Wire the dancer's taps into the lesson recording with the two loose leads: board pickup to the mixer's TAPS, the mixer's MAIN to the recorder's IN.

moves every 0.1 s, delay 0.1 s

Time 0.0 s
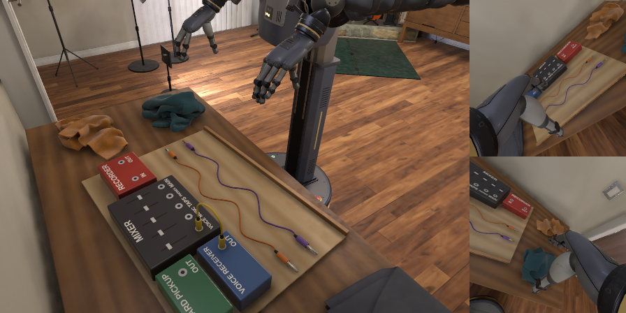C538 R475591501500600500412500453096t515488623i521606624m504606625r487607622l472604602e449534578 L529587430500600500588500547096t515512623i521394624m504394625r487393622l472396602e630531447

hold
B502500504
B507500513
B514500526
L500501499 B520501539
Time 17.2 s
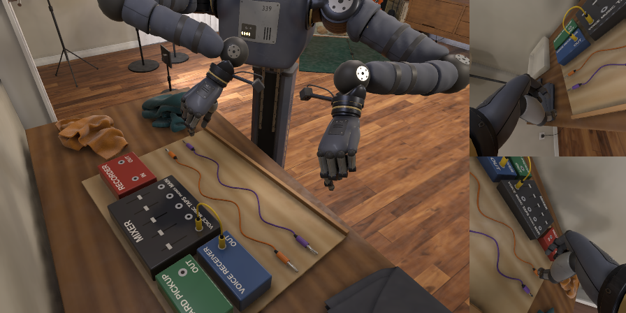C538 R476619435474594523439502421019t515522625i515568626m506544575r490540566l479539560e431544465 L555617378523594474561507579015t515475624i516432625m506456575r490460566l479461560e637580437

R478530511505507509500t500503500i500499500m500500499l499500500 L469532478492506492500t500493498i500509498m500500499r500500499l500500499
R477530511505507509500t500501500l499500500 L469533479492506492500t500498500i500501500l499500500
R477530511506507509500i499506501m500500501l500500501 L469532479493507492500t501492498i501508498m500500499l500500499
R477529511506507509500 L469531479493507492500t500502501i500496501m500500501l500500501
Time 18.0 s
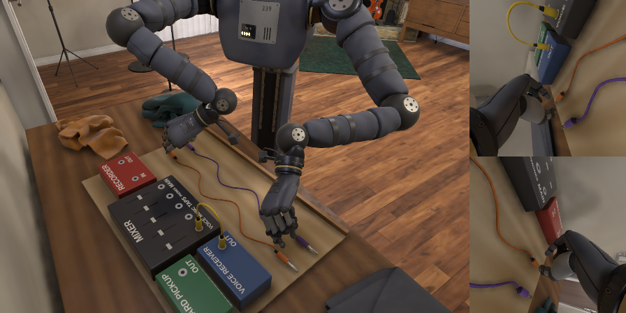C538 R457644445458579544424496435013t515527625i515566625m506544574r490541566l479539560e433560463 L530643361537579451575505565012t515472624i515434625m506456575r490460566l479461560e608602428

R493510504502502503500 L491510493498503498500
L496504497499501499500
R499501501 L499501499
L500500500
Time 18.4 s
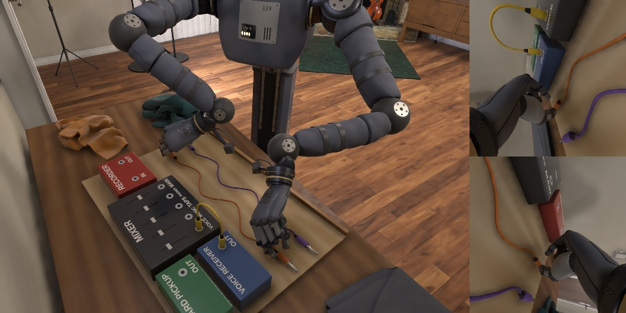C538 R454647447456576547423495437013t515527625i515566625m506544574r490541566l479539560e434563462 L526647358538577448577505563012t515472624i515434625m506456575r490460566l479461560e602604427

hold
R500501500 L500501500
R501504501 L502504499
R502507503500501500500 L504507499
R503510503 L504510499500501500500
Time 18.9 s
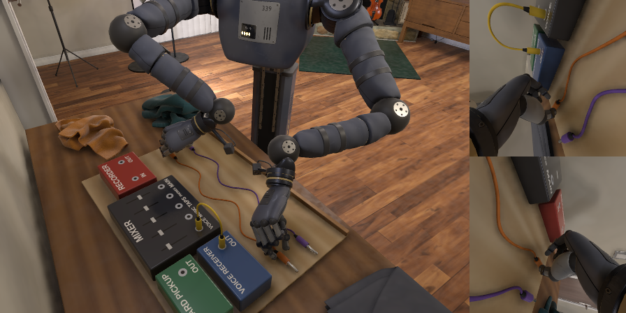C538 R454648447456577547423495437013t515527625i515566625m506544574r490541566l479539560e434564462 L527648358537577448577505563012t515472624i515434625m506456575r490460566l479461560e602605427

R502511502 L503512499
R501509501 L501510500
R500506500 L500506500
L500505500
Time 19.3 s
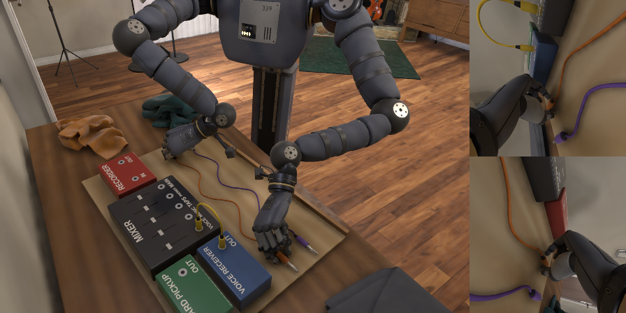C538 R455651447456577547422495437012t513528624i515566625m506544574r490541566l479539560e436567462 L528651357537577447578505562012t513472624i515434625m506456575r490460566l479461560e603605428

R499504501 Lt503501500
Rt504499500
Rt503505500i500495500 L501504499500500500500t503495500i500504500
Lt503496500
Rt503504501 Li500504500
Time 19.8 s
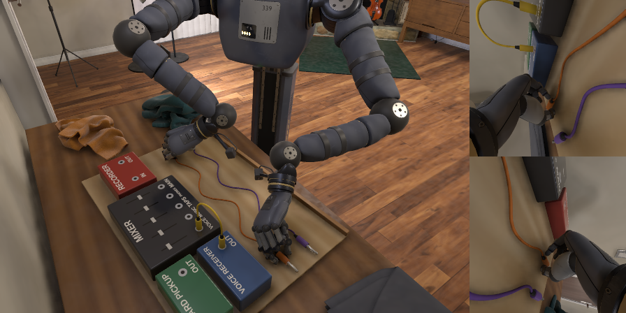C538 R456652447456577547422495437011t512529624i515566626m506544574r490541566l479539560e436567462 L528652357537576447578505562011t512471624i515435625m506456575r490460566l479461560e602606428

Rt503505500i501493499 Lt503496500i501505500
Rt503505500i501493500 Lt503496500i501506500
Rt503506500i501493500 Lt503496500i501506500
Rt503506500i501492499 Lt503496500i501507499
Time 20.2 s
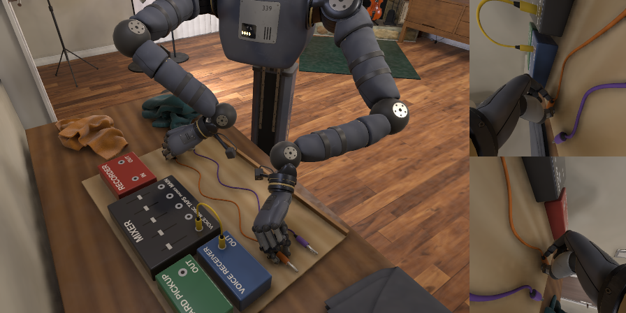C538 R455652447456576547422494437007t512532625i515564626m506544574r490541566l479539560e436567462 L528652357537576447578506562007t513469624i515438626m506456575r490460566l479461560e602606428

Rt503505500i502490499 Lt502496500i501508499
Rt503506500i502489499 Lt502496500i501508499
Rt502503499i501492498 Lt502498499i501505498
Rt503509497i502488496m500500499r500500499l500500499 Lt503491497i502511496m500500498r500500498l500500498
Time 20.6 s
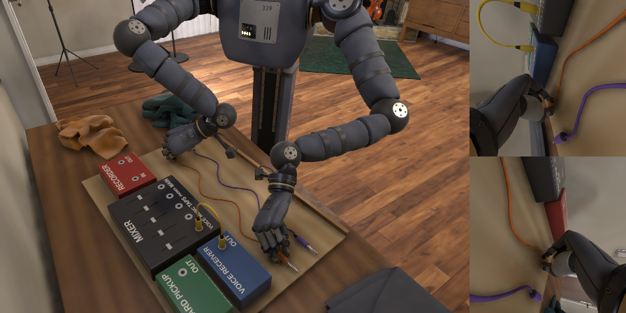C538 R455652447456576547422494437001t512536625i515561628m506544574r490541566l479539560e436567462 L528652357537576447578506562003t513467625i515441627m506456575r490460566l479461560e603606428

Rt504515495i503482493m500500497r500500497l500500497 Lt503485495i503517493m500500497r500500497l501500497
Rt504519493i504477491 Lt503483495i503519493
Rt503517494m500500497r500500497l501500497 Lt503484495m500500497r500500497l501499497
Ri504477491m500500497r500500497l501501497 Lm500500497r500500497
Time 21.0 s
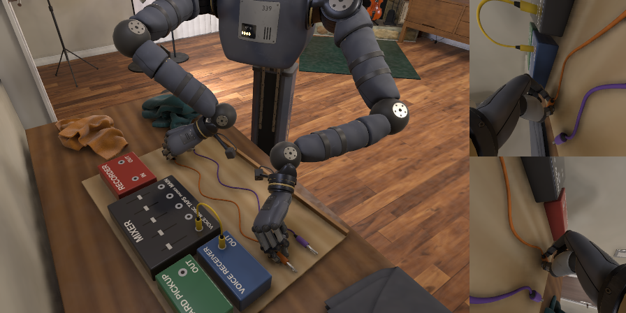C538 R455652447456576547422493437000t513538624i515561627m506544572r490541564l479539557e436567462 L527652357536576447578506562001t513465624i516442626m506456572r490460564l479461557e603606428

Rt503517494m500500497 Lm500500497l500500498
Rm500500497r500500497l500500498 Lm500500497r500500497l500500498
Rm500500497r499500497l500500498
Lm500500497r500500497l500499498
R500503502m500500497r500501497l500501498 L501503501e501497498
R500500502 L501500501m500500497r499499498l500499498
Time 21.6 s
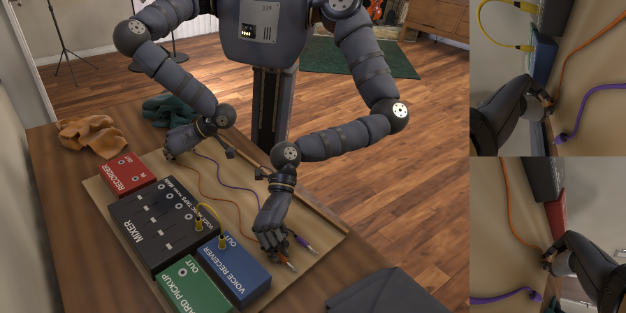C538 R455652447456576547422493437000t513538624i515560627m506544567r490540559l479540553e436567462 L527652357536576446578506562001t513465624i516442626m506456568r491460559l479460554e603606428

R500494501 L501494500
R501487499499501499500m500500497r499501499l500501499 L500487500501499501500m500500497r500499498l500499498
R501482495496502498500t502513496i503484495r499501499 L498482498502498504500t502489496i502513495r500499499
R502481491493503497500t502509497i502488496m500501498 L496480497503497507500t502494498i502509497m500499498
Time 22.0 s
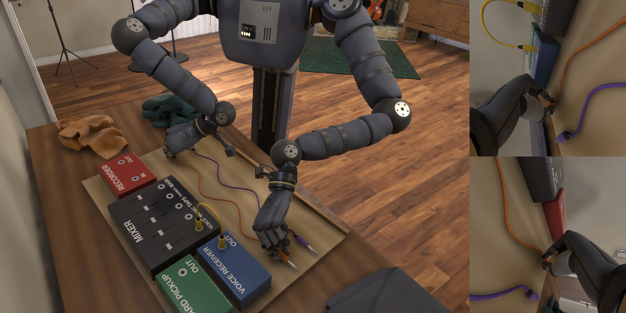C538 R455649447457577547422494438000t513537625i515559626m506544565r490541557l479541552e435565462 L528649357537577448578506563001t514465624i516442626m506456565r490459557l478459552e603604427

R502482487490504497500r500501499 L495481496505496509500r499498500
R503484483487506496500 L493484495507494512500t501492498i501508497
R504486481485507496500t502511497i502489497r500501500 L492486494507493514500r500499500
R505487480484507495500 L492486493507493515500
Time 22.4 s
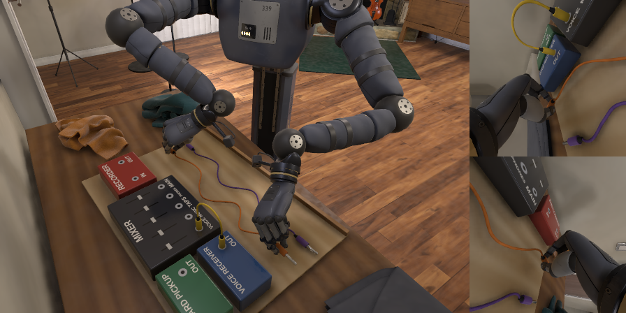C538 R456642442463585538418489444002t513535625i516558626m506545563r490542556l478541551e432560463 L525642356529585456572511568003t514467624i516443626m506455563r490457557l478458551e603602426

R504487480483506495500 L493486493507494516500
R504487480483506495500 L492487493507494516500
R505487480484507495500e497500502 L492488493508493515500
R505487480484507495500 L492487493508493515500
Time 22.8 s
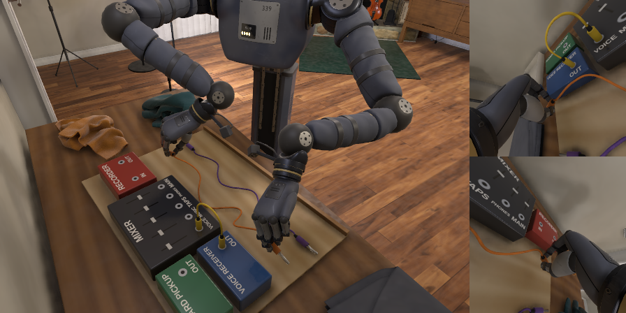C538 R458637433471593521413483454002t513535625i517559627m506545563r490543556l478541551e431557464 L522637354514593466564517575003t513467624i516443625m506455563r490457557l478458551e602602425

R504488481484507495500 L493487494507493515500
R504488481483507495500 L493488494507493515500
R505488480483507495500 L493488494507493515500
R505488480484506496500 L493488493507494516500e497499497
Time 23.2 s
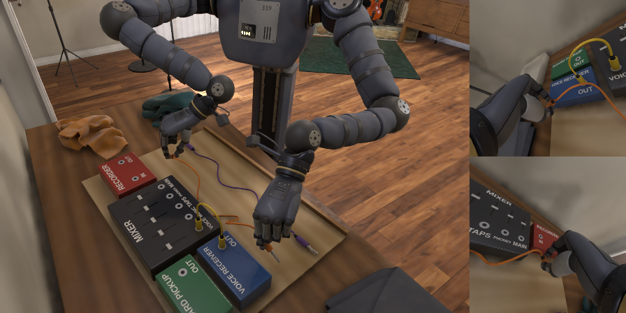C538 R460631423479598498407480470002t513535625i517559627m506545563r490543557l478541551e429557465 L517631351494598480549521584003t513467624i516443625m506455563r490457557l478458551e599602425

R505489480484506496500 L491489493508494516500
R505490480483507495500 L488490493508493515500
R505492481483507495500 L483492494507493515500
R504495481484507495500 L479494493507493515500
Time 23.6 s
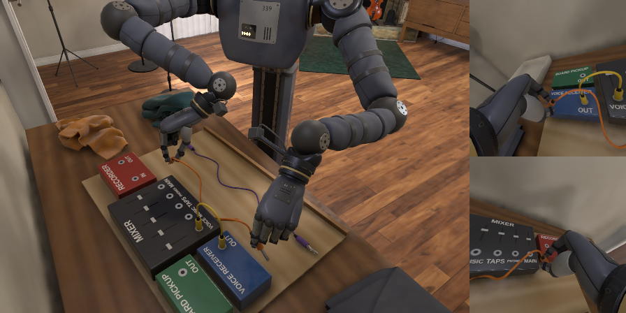C538 R463626413484596476403480484002t513535625i517559627m506545563r490543557l478541551e430557464 L512626349473596490536520591003t513467624i516443625m506455563r490457557l478458551e597602424

R505497481484507495500 L474496492507493515500
R506498480483506495500 L471497492507493515500
R505498480483506495500 L470498492507493515500
R505498480484507495500 L470498492507493515500
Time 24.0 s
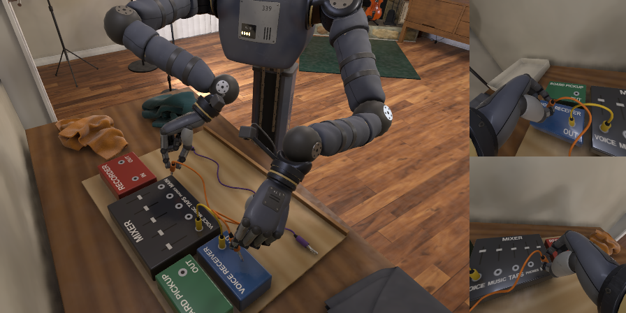C538 R465624404487588455401484499002t513535625i517559627m506545563r490543557l478541551e432559463 L501624346453588497523515596003t513467624i516443625m506455563r490457557l478458551e588605423

R505498480484507495500 L469499493508493515500
R506499480483507495500 L469499493508493516500i501507498m500500501l500500501
R505501482484506496500e513502494 L471501493507494515500
R505504484487505496500e513500494 L475503494505494512500
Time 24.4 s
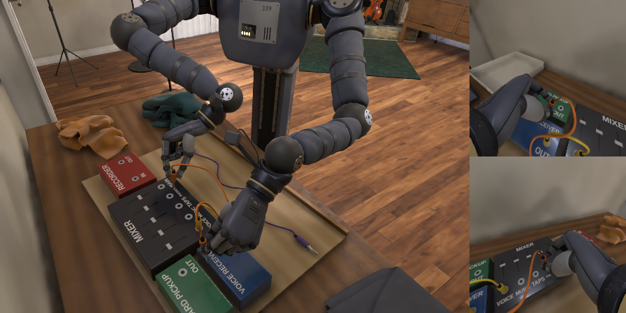C538 R467623394487576436401493512002t513535625i517559627m506545563r490543557l478541551e436564461 L487623343435576501510507599003t513467624i516443625m506455563r490457557l478458551e576606424

R503506487490504497500e510503496 L481506496504495509500
R502509492493503498500 L487510497503497507500
R502509496496501499500 L493510498
R501509499 L497509500500499501500
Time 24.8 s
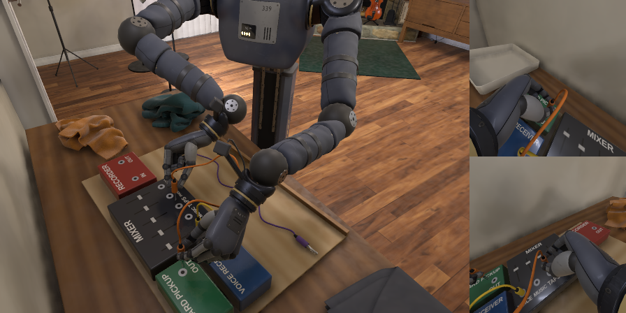C538 R468625388485565426402499519002t513535625i517559627m506545563r490543557l478541551e441565459 L478625341424565502503501600003t513466624i516442626m506455564r490457557l478458552e567607425

R500505500 L500505500
hold
L500500500
hold
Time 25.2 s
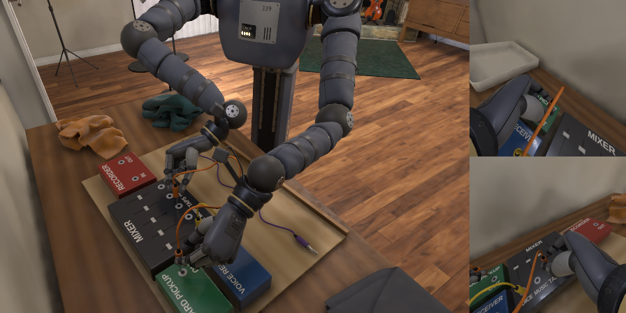C538 R468628387485564425402500519002t513535625i517559627m506545563r490543557l478541551e442567459 L477628341423564501502501600003t513466624i516442626m506455564r490457557l478458552e567608426

hold
R500501501500501498500 L500500500501500500500
R500501501501501497500 L500500500502500499500
R500501501503500496500 L501501500503500498500
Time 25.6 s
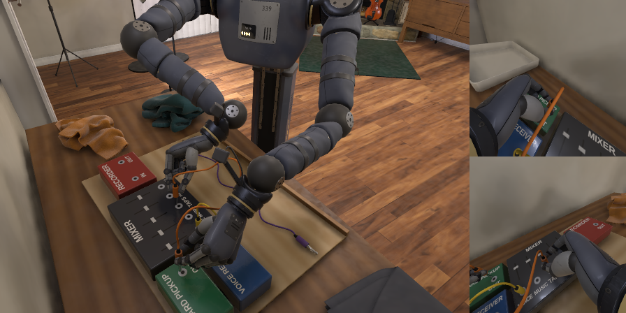C538 R468628388486564425402501519002t513535625i517559627m506545563r490543557l478541551e442567459 L477628341424564502502500600003t513466624i516442626m506455564r490457557l478458552e566608426

R500501501503499495500 L501502500503500498500
R500503501502500495500 L500503500502500498500
R500505501 L500505500502500498500
R500508500501500499500 L500508500
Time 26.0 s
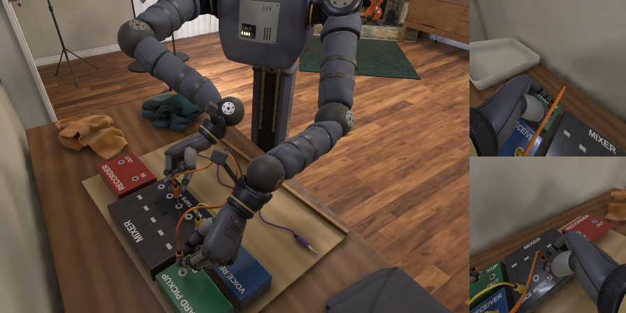C538 R468629388490568427402507520002t513535625i517559627m506545563r490543557l478541551e440567460 L477629341425566504502496600003t513466624i516442626m506455564r490457557l478458552e566606425

R500510500 L500509500
R500509500 L500509500
R500506501 L501507500
R500504501
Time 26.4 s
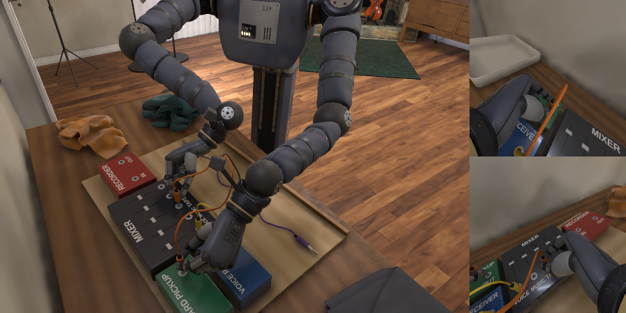C538 R468633388491568428402507520002t514535625i517559627m506545563r490543557l478541551e440569460 L477633341426567505502495600003t513466624i516442626m506455564r490457557l478458552e565607425

Rt502513496 L501503500500500500500t502491497
Rt502515496i501487496 Lt502489497i502510497m500500499
Rt502516495i501485495 Lt502487496i502512496l500500499
Rt502517494i502483494r500500499 Lt501486495i502514495r500500499
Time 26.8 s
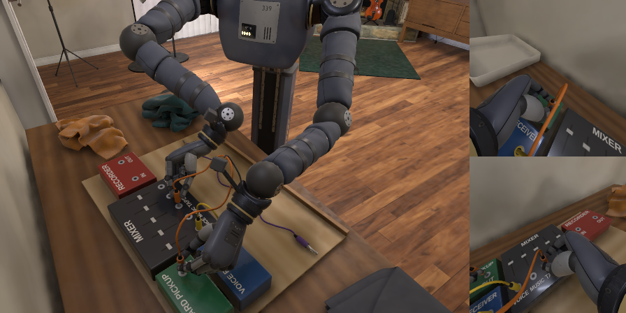C538 R468633388490568428402507520001t514536625i517559627m506545563r490543557l478541551e440569460 L477633341426567505502495600002t514466624i516442626m506455564r490457557l478458552e565607425

hold
Rt503524490i504476490m500500501r499500500 Lt502479492i503521491m500500501l501500500
R500503500t505535483i507466482r500500501 L500504500t504469486i506531484r500500501l501500501
R500505499t505538480i506463479 L500506500t504469485i503532483r499500500l501500500
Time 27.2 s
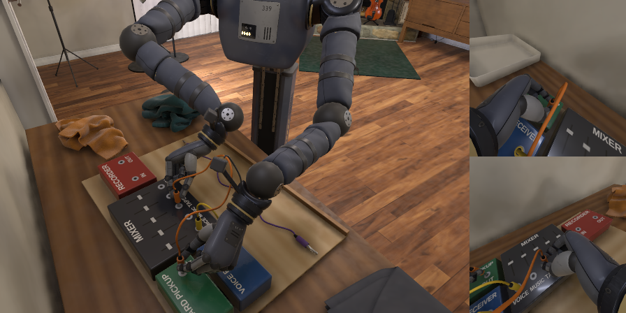C538 R468633388490568428402507520001t514536625i516559627m506545563r490543556l478541551e440569460 L477633341426567505502495600002t514465624i516442626m507455563r490457556l478458551e565607425

R499508499t505534483i504466481m500500499r500500499 L500508499t505468484i496531482m500500499
R500512499t506537480i506463479 L500514499t509467484i503533481
R500516498t507536481 L500518499
R500518499 L500520500
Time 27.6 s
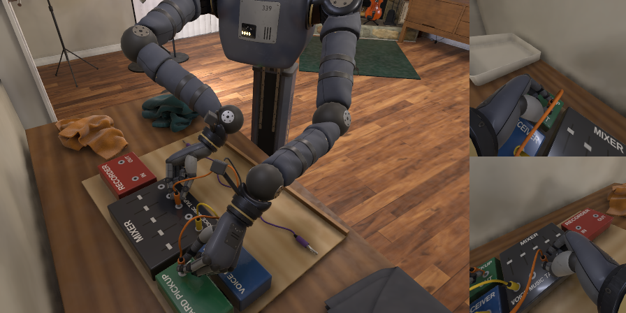C538 R468635388490568427402507520000t514537624i517558626m506545563r490543556l478541551e441571460 L477635341425567505502496600000t510464623i517444626m506455563r489457556l478458551e564607426

R499516499r500501500 L500522500
R499513498 L500522500
R499512498
hold
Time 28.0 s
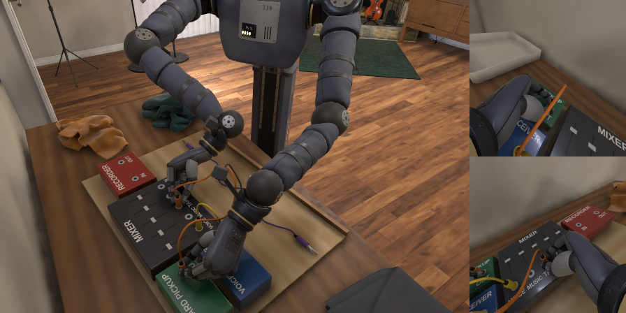C538 R468638388490567427402507520000t515537624i517558626m506545563r490543556l478541551e442573460 L477638341425566504502497600000t513465624i517444625m507455563r489457556l478459551e564607426

hold
hold
R499507498 L499508500
R499503498 L499503500
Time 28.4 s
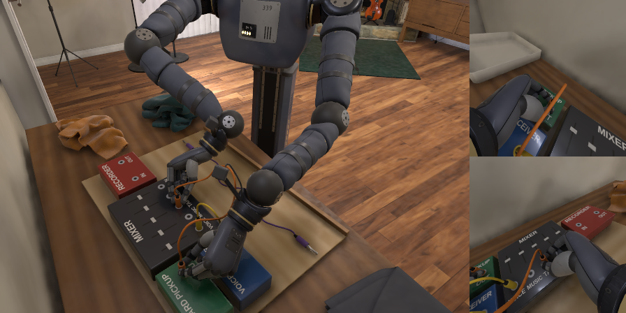C538 R469638388490567427402507520000t515537624i517558626m506545563r490543556l478541551e442573460 L477638341425566504502497600000t513465624i517444625m507455563r489457556l478459551e564608426

R499501498 L500500500
R499499499 L500498500t509465482
hold
Rt505529488i505471486 Lt507473488i504525488
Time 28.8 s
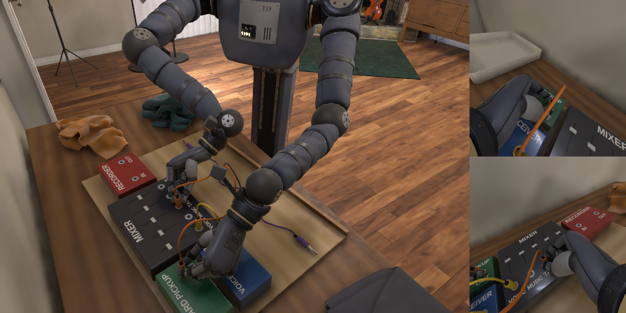C538 R468638388491569428402507520000t514537624i517558626m506545563r490543556l478541551e441572460 L477638341426567505502495600000t512465624i516444625m507455563r489457556l478459551e564608426

Rt502510497i501489497 Lt502490497i501509497
R500500501t500499500i500501500 L501499500t500501500i500499500
Rt501498500i501502500 L502499500t500502500i499498500
R500500502t501497500i501503500 L503499500t501503500i500497500
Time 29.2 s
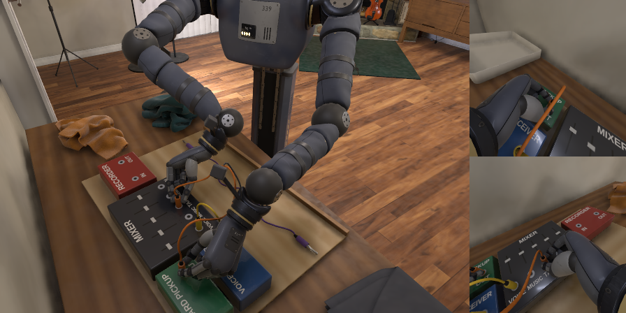C538 R468638388491568428402507520003t513534625i516559627m506545563r490543556l478541551e441572460 L477637341426567505502495600003t511467624i516442626m507455563r489457556l478459551e564608426

R501498504t501497499i500504499 L505497501t501504500i500496500
R501495508t501492499i499508499m500499505r500498503l500500503 L507495501t502506500i499492499m500502503r500501502l500500503
R501493513501499500500t500494500i498506499m500499504r500499503l500499503 L513493500499501499500i499494500m500501504r501502506l500501503e514500498
R502492519502499501500t501496500m500499508r500498506l501498506 L518491500498502498500t502502501m500501508r500500505l501502506e519499497
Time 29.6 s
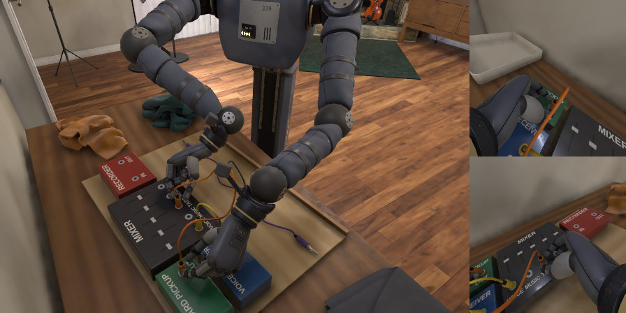C538 R469636391491569428402507519010t514529624i516565626m506544565r490542558l478541552e440571461 L480636341426567505502495600010t513471624i516436625m507456564r489458557l478459552e566608426

R502492526505498502500i499500500m500500504r500499503l500499504 L523491501497503495500m500500504r500501503l500501504
R501494532509496503500m500501504r500500502l500500503 L525491501496504492500r500500502l500500503
R499498535512494504500m500500502r500500502l500500502 L527494501495505489500t501500500m500500502r500500502l500500502
R498501536514493505500m500500502 L526497502493507487500r500500502
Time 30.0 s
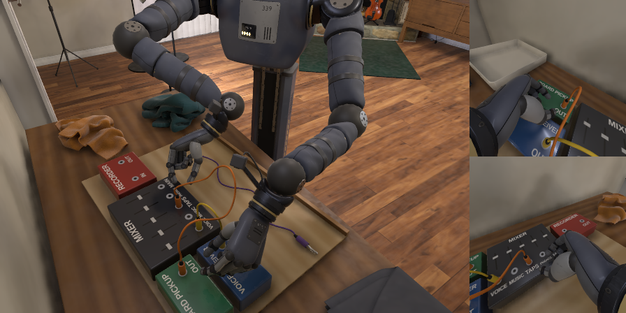C538 R470634403492575434401503515013t515527624i515567626m506544570r490541562l478540557e436568462 L490632341432574504507500600012t514473625i515434626m507456569r490459562l478460557e575608425

R497503536515493505500m500500502r500500502 L526499502493507486500r500500502
R498504536516493505500m500500502r500500502l501500501 L527499501492507485500m500500502r500500502l501500501
R498504536516493506500 L527499501492508485500m500500502r500500502
R498504537516493506500m500500502 L526500502492508485500m500500502
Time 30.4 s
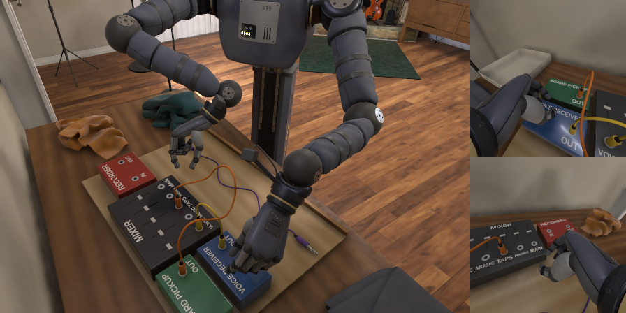C538 R469635417493586449400495506013t515527624i515567626m507544573r490541564l478540558e431565464 L501632341447585501516509598013t515473625i515434626m507457571r490459564l478460558e584606424

R497504537516493505500r500499501 L526499502492507485500m500500502r500501501l500501501
R498504536516492505500l500499501e497493501 L526500502493507485500
R498504535515492506500r500499501e502487497 L525500502493508486500
R499505534515493506500e505491496 L525500503492508486500
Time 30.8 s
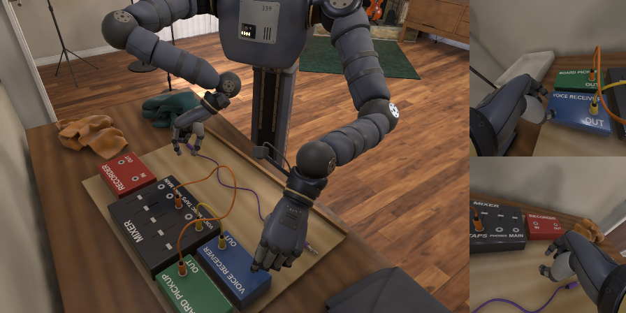C538 R468637436490596472401486490013t515527624i515567626m507544574r490540566l479539559e429562465 L514633341469595494531516594012t515473625i515434626m507457574r490460566l478461560e593603423

R499505529516493505500 L523502506492507485500
R499505524517493505500 L519504510492507485500
R499504517516493505500 L515506515493507486500
R500505512516492505500 L513508518493507486500
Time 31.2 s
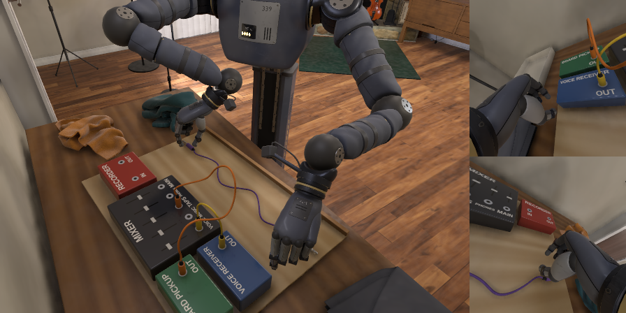C538 R468640448484599494404483476013t515527624i515567626m507544574r490540566l479539560e430560464 L524634344489598484545519587012t515473625i515434626m507457574r490460566l478461560e601601424

R501505508516492506500 L511509520492508485500
R502505506515493506500 L510509521492508485500e516498507
R501505505515493505500 L510510522492507485500e515498507
R501506505516492505500 L509510522492507485500
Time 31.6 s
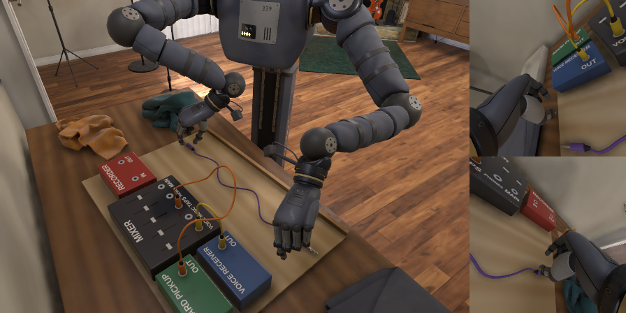C538 R468641452476596514409483461013t515527624i515567626m507544574r490540566l479539560e434560462 L530637352508596472559518579012t515473625i515434626m507457574r490460566l478461560e608601427

R501506505516492505500 L509511522493507485500
R502505505515493506500 L510510521493507486500
R501505506515493506500 L510511522493508486500
R501506506515493505500 L510510522492507486500
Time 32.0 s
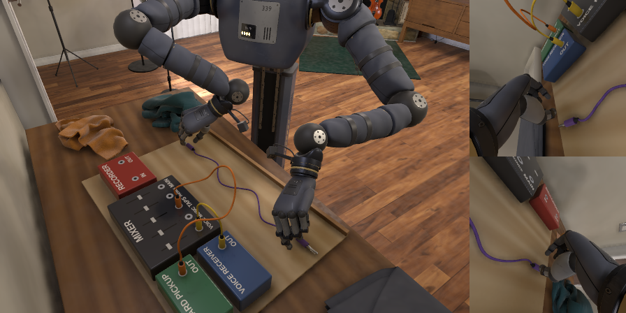C538 R468643455468590531415487450013t515527624i515567626m507544574r490540566l479539560e439560460 L534641359522590461568514572012t515473625i515434626m507457574r490460566l478461560e613601430

R501506505514493504500 L509510520493506487500
R501505504511494504500 L508508516495505489500
R501503503508496503500 L506506511496504492500
R501502502505498502500 L503504507497503495500
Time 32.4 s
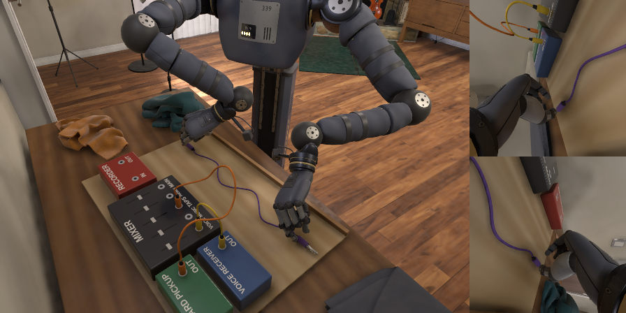C538 R468645458459579544421493439013t515527624i515567626m507544574r490540566l479539560e443562458 L539645367534580450577508563012t515473625i515434626m507457574r490460566l478461560e617602434

R500501501502499501500 L501502504499501497500
R499500501501499500500
hold
R500500500
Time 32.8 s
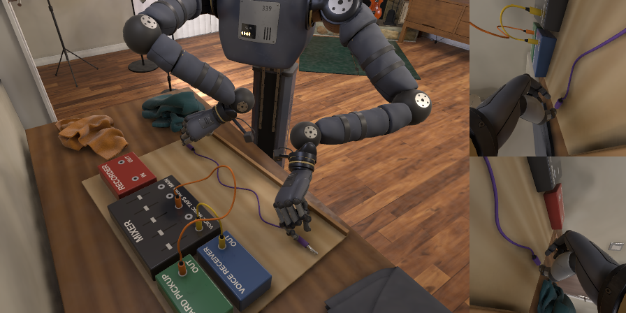C538 R468646458456576547423495437013t515527624i515567626m507544574r490540566l479539560e445563457 L540646369536576447579505561012t515473625i515434626m507457574r490460566l478461560e618602434

L500501500
R500504501 L501505499
R499509502500501500500 L501509499
R498513502 L501513499500499500500
R499514501 L500514498
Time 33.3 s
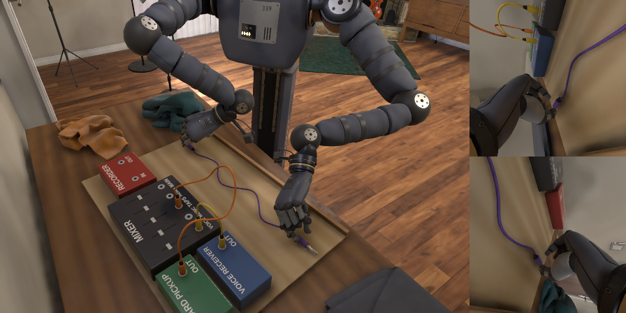C538 R468647459456576548423495437013t515527624i515567626m507544574r490540566l479539560e445564458 L541647369537576447579505562012t515473625i515434626m507457574r490460566l478461560e618603435

R499511500 L500511499
R500507500 L501507500
hold
R499503501
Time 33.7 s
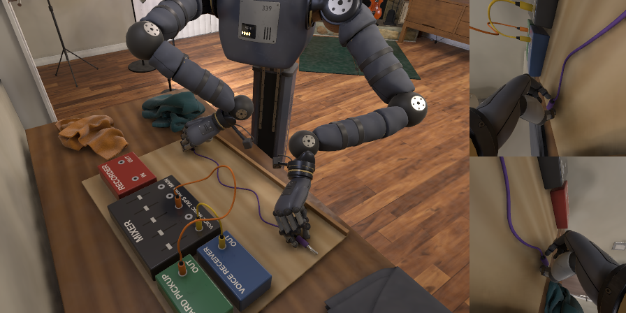C538 R468652459457576548422495438012t513528624i515567626m507544574r490540566l479539560e446567458 L540652368537576447578505562012t513472624i515434626m507457574r490460566l478461560e617604435

Rt503502501i500495500 Lt503497501i500505500
Ri500494500 Lt502496501i500506500
Rt503503501 Lt502495500i500507499
Rt503504500i501493499 Lt503493500i501507500
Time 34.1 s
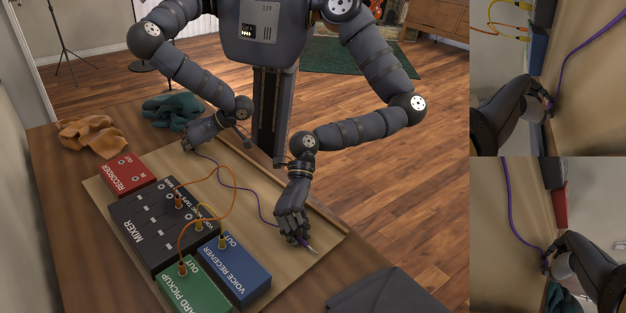C538 R468652459457576548422495437010t512529624i515565626m507544574r490540566l479539560e446567458 L541652369537576447578505562009t512471625i515437626m507457574r490460566l478461560e617605436

Rt503505500i501492499 Lt503493500i501506500
Rt503506500 Lt503494500i501506500
Ri501493500 Lt503496499i501505499
Rt502506500i501492499 Lt503490497i502512496m500500498r500500498l501499498
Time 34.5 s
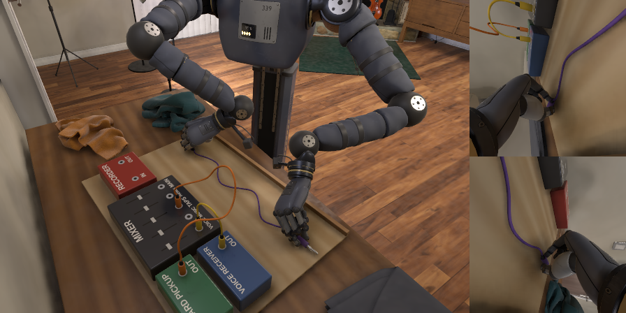C538 R468652459456576548422494437005t513532625i515561626m507544574r490540566l479539560e446567458 L540652368537576447578506562003t513466625i515441627m507457574r490460566l478461560e617605436

Rt502502500i501494499 Lt504484494i503518493m500500497r500500497
Rt503508498i502490497m500500499r500500499l500501499 Lt504482493i504520492m500500497l501500497
Rt503514495i503484493m500500497r500500497l501500497 Lt504481493i504520492m500500497r500500497l501500497
Rt504518493i504479491 Lt503481494m500500497r500500497
